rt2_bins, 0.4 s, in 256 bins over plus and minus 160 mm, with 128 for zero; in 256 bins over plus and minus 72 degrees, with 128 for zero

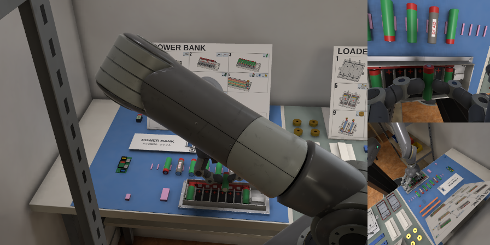R 494 -138 53, -14 -15 -98, -70 -69 20, 11, tips 0 -19 158, 30 108 169, 0 15 160, -30 108 169. Base. Camera -150 449 860, 67 -47 -57, -60 -79 -5

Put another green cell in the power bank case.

0 103 118 117 127 129 127 255 128 128 128 128 128 128 128 128 128 128 128 128 128 128 128
